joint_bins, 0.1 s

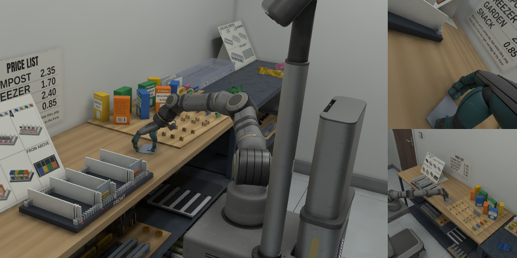R joints 67 67 58 65 -21 49 -59, 564 -252 16, 2 1 -100, 88 47 2, 44, tips 10 11 104, 17 68 105, 3 67 105. Torso joints 459. Base. Camera -296 1175 757, 39 -85 -36, -90 -44 6

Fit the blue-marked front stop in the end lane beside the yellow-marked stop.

129 132 132 124 126 139 119 159 128 128 128 128 128 128 128 128 128 128 128 128 128
